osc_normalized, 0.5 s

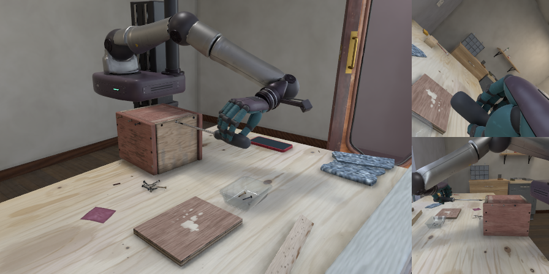R 189 615 156, 56 -20 -81, 82 -4 57, 23, tips 16 27 124, 21 64 125, 4 65 125, -12 61 121, -28 61 109. Camera 825 1052 422, -73 -60 -32, -64 77 0

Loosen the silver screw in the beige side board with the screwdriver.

[0.011, 0.011, 0.006, 0.000, 0.000, 0.000, 0.83, 0.000, 0.000, 0.000, 0.000, 0.000, 0.000, 0.000, 0.000, 0.000, 0.000, 0.000, 0.000, 0.000, 0.000, 0.000]
